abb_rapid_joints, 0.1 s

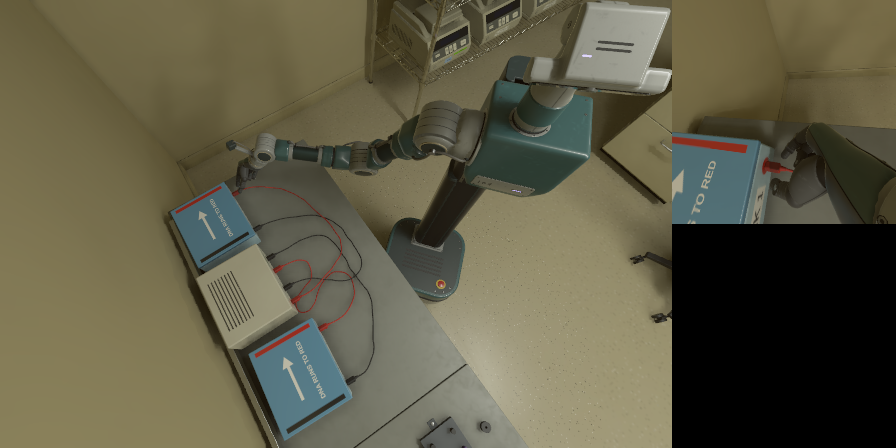R joints -12 29 77 76 23 -66 81, 168 -777 62, 73 -19 -65, -60 -64 -48, 19, tips 14 24 124, 15 71 125, 7 44 69, -10 41 61, -22 41 55. Torso joints 768. Base. Camera 584 -217 1077, -35 -16 -92, -31 95 -5
MoveAbsJ [-11.8,29.4,77.5,75.8,22.6,-65.9,81.1], vmax, fine, tool0;
g_MoveTo 18.6;
Set_thumb [14.3,24.1,124.2];
Set_index [14.8,71.0,125.0];
Set_middle [6.7,44.3,68.9];
Set_ring [-9.9,41.3,60.6];
Set_little [-21.9,40.8,55.4];
Set_torso [768.3];
Set_base [0.0,0.0,0.0];

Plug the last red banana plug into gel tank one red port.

MoveAbsJ [-12.9,28.6,78.7,79.2,23.3,-68.4,81.2], vmax, fine, tool0;
g_MoveTo 17.6;
Set_thumb [14.8,24.2,124.4];
Set_index [15.1,69.8,125.3];
Set_middle [6.7,43.3,72.9];
Set_ring [-9.9,40.3,65.6];
Set_little [-21.0,39.6,58.1];
